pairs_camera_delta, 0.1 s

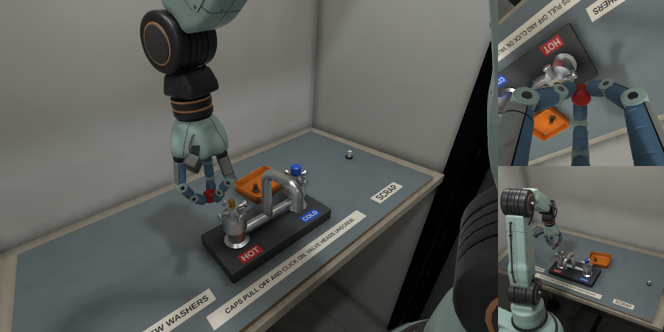R -71 50 471, 8 86 51, -90 -16 40, 16, tips 0 -15 145, 13 8 145, -16 8 146. Base. Camera 456, -8 -86 -51

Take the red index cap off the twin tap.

position x=-33 y=+30 z=+1 rotation rx=-0.1 ry=-0.1 rz=+0.1 grip=-15 thumb thumb_x=+0 thumb_y=+11 thumb_z=-5 index index_x=-15 index_y=-8 index_z=-8 middle middle_x=+18 middle_y=-9 middle_z=-10
